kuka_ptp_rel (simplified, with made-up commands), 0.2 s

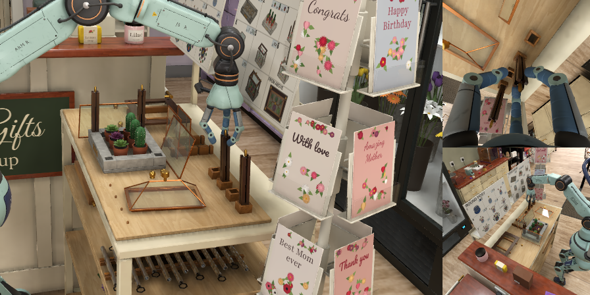R joints 15 39 63 3 70 -16, 593 -159 1007, 1 0 -100, 100 0 1, 34, tips 0 -25 147, 22 13 147, -22 12 146. Torso joints 266. Base. Camera 3 -1603 1617, 35 86 -38, 93 -35 7

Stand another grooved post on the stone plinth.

GRIP(19.0)
SET_thumb({thumb_x 0.0, thumb_y 9.0, thumb_z 2.0})
SET_index({index_x -6.4, index_y -3.6, index_z 1.0})
SET_middle({middle_x 5.6, middle_y -3.8, middle_z 1.1})
